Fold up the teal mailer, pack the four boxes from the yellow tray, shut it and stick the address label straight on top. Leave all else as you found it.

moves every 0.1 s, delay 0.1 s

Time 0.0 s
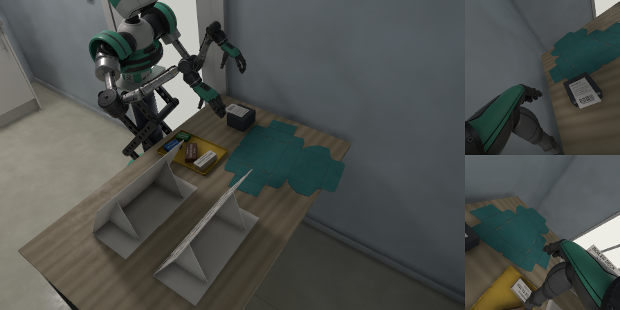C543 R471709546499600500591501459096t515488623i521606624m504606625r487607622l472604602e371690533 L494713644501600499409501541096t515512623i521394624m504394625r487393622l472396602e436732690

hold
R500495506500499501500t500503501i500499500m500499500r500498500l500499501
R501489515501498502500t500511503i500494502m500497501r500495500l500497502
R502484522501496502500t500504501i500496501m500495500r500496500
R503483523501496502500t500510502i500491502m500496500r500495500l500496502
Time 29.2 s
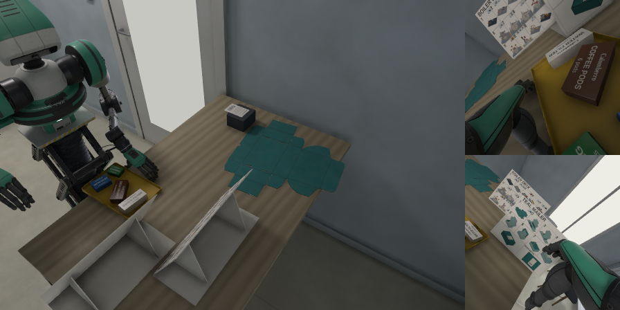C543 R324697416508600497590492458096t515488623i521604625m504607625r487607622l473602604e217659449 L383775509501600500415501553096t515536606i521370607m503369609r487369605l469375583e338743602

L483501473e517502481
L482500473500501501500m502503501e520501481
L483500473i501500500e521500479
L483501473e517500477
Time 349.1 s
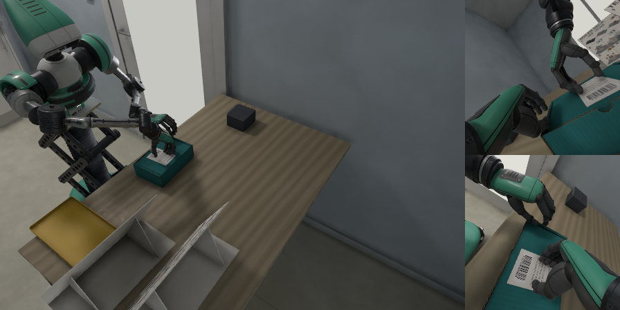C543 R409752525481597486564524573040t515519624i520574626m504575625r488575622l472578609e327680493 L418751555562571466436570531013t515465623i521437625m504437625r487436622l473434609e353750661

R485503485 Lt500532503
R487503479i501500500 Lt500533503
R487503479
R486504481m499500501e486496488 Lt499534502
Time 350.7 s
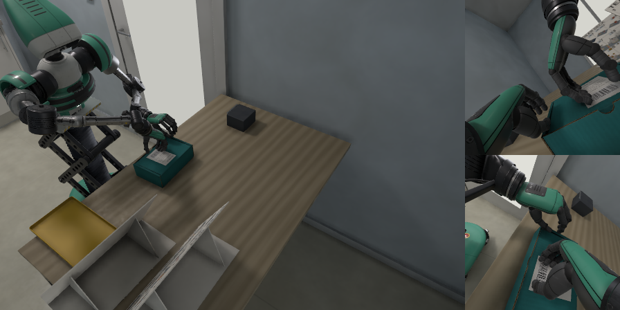C543 R401752530480597486564524573039t515519624i521574625m505573625r488575622l472578609e322677489 L419750555562571466436571531015t516467624i521437625m504437625r487436622l473434609e353750661

Rm499506501 Lt499537501
R501495498 L501509500
R499482495 L501498500
R494472486500502500500t500498500i500502500m500503500r500502500l500501500 L500486497t500538500i500498500m500498500r500499500l500499500
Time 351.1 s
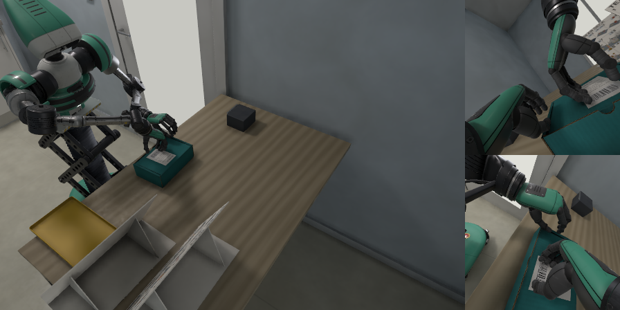C543 R401750530480597486564524573042t515519624i521574625m504578626r488575622l472578609e321675489 L419749555562571466436570531020t516472624i521437625m504437625r487436622l473434609e354750661

R486471474501506499500m500499499 L496479493502501502500e511496492
R478478462501510498500t500496500i500504500m500500499r500504500l500504500 L493477487503503501500t499519498i500496500m500496500r500496500l500496500
R473487454501512497500l500503500e456491473 L491479482504504501500t499498500
R470494450502513497500t500495500i500505500m500504500r500505500l500505500e452496475 L490484478505504502500t500496501i500499500m500497500r500495500l500495500e506499488
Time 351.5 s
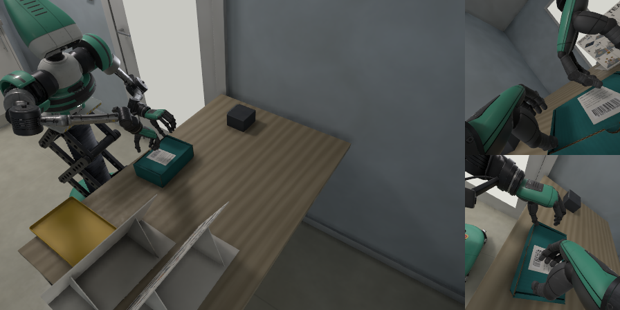C543 R393740516482598489573521565047t515516624i521578625m504578625r488579622l472581609e307671480 L417741550559574467436568535053t515501624i521433625m504433625r487433622l473431609e359749656

R470496448502514497500m500503500e450500477 L490487477505504502500t500499500i500496500m500496500e511498476
R470496449501515497500t500496500i500504500m500504500r500504500l500504500e450504481 L490489477505503502500t500495499i500494500m500494500r500495500l500495500e511498475
R470497449501515497500t500497500i500504500m500503500r500503500l500503500e450507485 L490492477506503502500t500490499
R470494449501514497500t500496500i500504500m500504500r500504500l500503500e451507489 L490490475506504502500t500487500i500494500m500495500r500495500l500495500
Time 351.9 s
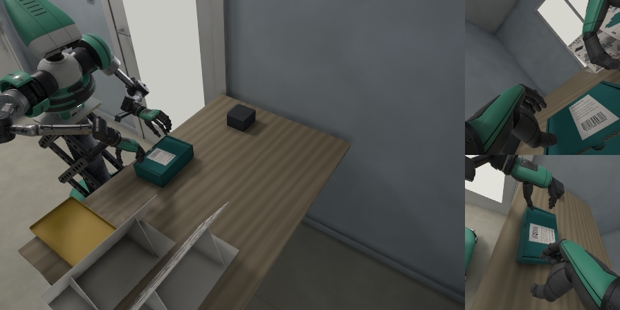C543 R380739496485599495586515548056t515511624i521583626m504583625r488583622l472586609e286672472 L413736541556577470436563543051t515493624i521428625m504427625r487427622l473425610e362748646

R470496449501514497500t500496500i500504500m500504500r500504500l500503500e453511492 L489493473507504503500t500493500i500499500m500498500
R470496450500515497500t500496500i500503500l500503500e455511496 L489494471507503504500t500496500
R469498450500516497500t500496500i499504500m500504500r500504500l500503499 L489496468508503505500i500499500m500499500r500498500l500498500e513486465
R468501451500516497500t500496500l500502499 L488498467509503506500t500501500i500494500m500495500r500495500l500495500e517481465
